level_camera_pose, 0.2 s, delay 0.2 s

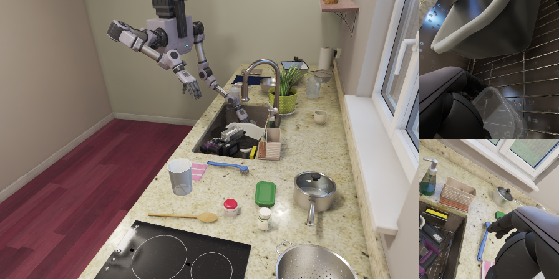R -137 576 1520, 0 100 0, 79 0 -61, 96, tips 15 -12 123, 26 105 124, 5 106 125, -16 106 122, -40 102 103. L 210 1083 2063, 17 98 13, -35 -6 93, 77, tips 15 0 125, 25 -95 126, 5 -90 126, -15 -92 122, -37 -89 109. Base. Camera 1836, -3 50 86, 100 6 0
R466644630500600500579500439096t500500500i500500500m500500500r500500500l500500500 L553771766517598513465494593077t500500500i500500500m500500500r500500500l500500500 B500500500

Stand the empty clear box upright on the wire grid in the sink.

L553774766517598513465494593062t500478500i502510502m499508499r499504500l500501501
